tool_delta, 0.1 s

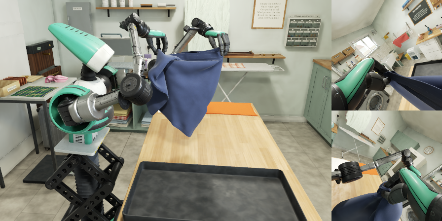R -30 221 1329, 27 93 25, 68 -37 64, 2, tips 15 34 124, 21 50 125, 1 52 127, -13 48 122, -28 49 109. L 259 223 1300, 27 87 -42, -47 50 73, 0, tips 17 -45 122, 22 -57 127, 4 -53 126, -13 -47 122, -28 -49 109. Base. Camera 879, 0 37 93, 100 0 0

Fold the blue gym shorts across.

R501499499500500500498t504534484i497480491m504488493r500499500l500501501 L501500499500500500500t502476488i497523490m501509495l500500500 B500555500
